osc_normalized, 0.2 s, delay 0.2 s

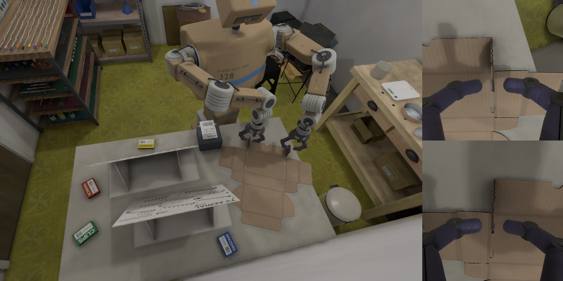R 369 -37 63, 0 0 -100, 60 80 0, 24, tips 0 -21 130, 0 20 131. L 496 132 61, 8 -7 -99, 61 79 0, 24, tips 0 21 130, 0 -20 131. Base. Camera 757 -509 973, -44 27 -85, 44 90 6

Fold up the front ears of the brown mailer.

[-0.003, -0.003, -0.069, 0.000, 0.000, 0.000, 0.62, 0.000, 0.000, 0.000, 0.000, 0.000, 0.000, 0.000, 0.001, -0.063, 0.000, 0.000, 0.000, 0.62, 0.000, 0.000, 0.000, 0.000, 0.000, 0.000, 0.000, 0.000, 0.000]
